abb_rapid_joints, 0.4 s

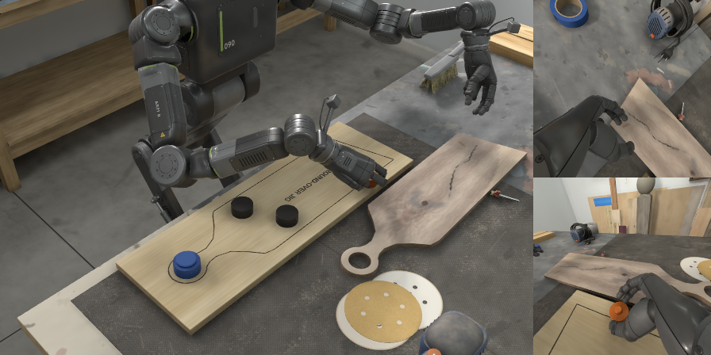R joints 41 25 -37 99 -132 62 -129, 536 -25 56, -5 65 -76, 100 8 0, 40, tips 16 17 125, 24 72 126, 6 72 126, -10 43 57, -21 42 52. L joints 57 40 -26 77 59 -95 99, 597 311 118, 21 -75 -62, -31 -66 69, 38, tips 15 -20 125, 24 -73 126, 7 -73 126, -10 -40 66, -21 -39 59. Torso joints 321. Base. Camera 1155 -990 977, -54 55 -64, 71 71 0
T_ROB_R: MoveAbsJ [40.8,24.6,-36.9,98.6,-131.6,61.7,-129.2], vmax, fine, tool0;
T_ROB_R: g_MoveTo 40.3;
T_ROB_R: Set_thumb [15.5,16.8,124.5];
T_ROB_R: Set_index [24.1,72.2,125.6];
T_ROB_R: Set_middle [6.4,72.0,125.8];
T_ROB_R: Set_ring [-10.3,43.0,56.9];
T_ROB_R: Set_little [-21.4,41.8,52.1];
T_ROB_L: MoveAbsJ [57.0,40.3,-25.9,76.9,58.9,-94.9,98.9], vmax, fine, tool0;
T_ROB_L: g_MoveTo 38.1;
T_ROB_L: Set_thumb [15.2,-19.5,124.6];
T_ROB_L: Set_index [23.9,-72.7,125.5];
T_ROB_L: Set_middle [6.7,-72.6,125.7];
T_ROB_L: Set_ring [-10.0,-40.3,65.8];
T_ROB_L: Set_little [-20.9,-39.1,59.3];
Set_torso [321.3];
Set_base [0.0,0.0,0.0];

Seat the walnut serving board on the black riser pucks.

T_ROB_R: MoveAbsJ [49.1,26.8,-35.9,96.0,-128.8,70.2,-132.1], vmax, fine, tool0;
T_ROB_R: g_MoveTo 80.5;
T_ROB_R: Set_thumb [14.9,-3.6,124.6];
T_ROB_R: Set_index [24.1,95.3,125.8];
T_ROB_R: Set_middle [6.4,95.1,125.9];
T_ROB_R: Set_ring [-10.3,41.0,62.9];
T_ROB_R: Set_little [-20.9,39.3,55.8];
T_ROB_L: MoveAbsJ [61.0,37.2,-26.4,63.6,59.3,-99.6,104.4], vmax, fine, tool0;
T_ROB_L: g_MoveTo 36.4;
T_ROB_L: Set_thumb [15.2,-20.9,124.4];
T_ROB_L: Set_index [23.8,-72.0,125.5];
T_ROB_L: Set_middle [6.0,-72.3,125.2];
T_ROB_L: Set_ring [-9.9,-40.4,66.5];
T_ROB_L: Set_little [-20.6,-39.2,59.4];
Set_base [-0.1,-0.2,0.0];
